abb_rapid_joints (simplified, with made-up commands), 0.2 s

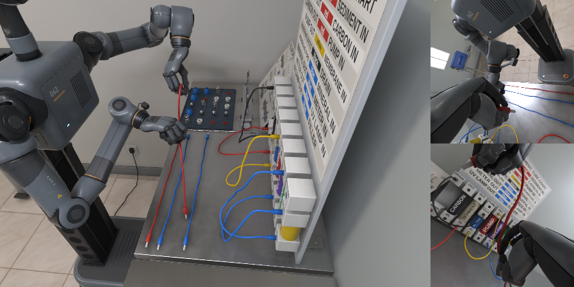R joints 16 16 -63 123 -51 -98 68, 461 -22 205, 55 -15 -82, 79 -21 57, 0, tips 17 35 108, 24 50 109, 6 45 63, -14 43 56. L joints 51 68 -22 127 113 -87 -65, 457 122 322, 38 -6 -92, 58 79 19, 3, tips 16 -40 123, 25 -61 125, 6 -57 124, -13 -54 121. Torso joints 767. Base. Camera 663 -668 791, -10 74 -67, 99 10 -3
T_ROB_R: MoveAbsJ [16.0,15.9,-62.8,122.8,-50.9,-98.3,67.9], v10, fine, tool0;
T_ROB_R: g_MoveTo 0.0;
T_ROB_R: Set_thumb [16.6,34.9,107.6];
T_ROB_R: Set_index [24.2,50.2,109.1];
T_ROB_R: Set_middle [5.6,45.3,63.2];
T_ROB_R: Set_ring [-13.6,42.7,56.1];
T_ROB_L: MoveAbsJ [50.9,68.0,-22.4,127.2,113.4,-87.5,-64.6], v10, fine, tool0;
T_ROB_L: g_MoveTo 3.4;
T_ROB_L: Set_thumb [15.9,-39.5,122.6];
T_ROB_L: Set_index [24.8,-61.4,124.6];
T_ROB_L: Set_middle [5.6,-57.3,124.4];
T_ROB_L: Set_ring [-13.2,-54.5,121.3];
Set_torso [767.1];
Set_base [0.0,0.0,0.0];

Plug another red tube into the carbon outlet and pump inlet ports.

T_ROB_R: MoveAbsJ [16.1,15.2,-63.5,121.4,-51.3,-98.2,68.8], v40, fine, tool0;
T_ROB_R: g_MoveTo 0.5;
T_ROB_R: Set_thumb [18.7,48.2,100.9];
T_ROB_R: Set_index [23.2,38.2,100.2];
T_ROB_R: Set_middle [5.6,45.3,63.1];
T_ROB_R: Set_ring [-13.4,42.4,56.3];
T_ROB_L: MoveAbsJ [57.2,67.1,-21.0,122.9,117.9,-90.8,-59.3], v300, fine, tool0;
T_ROB_L: g_MoveTo 0.0;
T_ROB_L: Set_thumb [19.3,-57.3,115.7];
T_ROB_L: Set_index [23.8,-48.1,119.4];
T_ROB_L: Set_middle [5.6,-51.7,121.3];
T_ROB_L: Set_ring [-13.3,-53.8,121.2];
Set_torso [768.3];
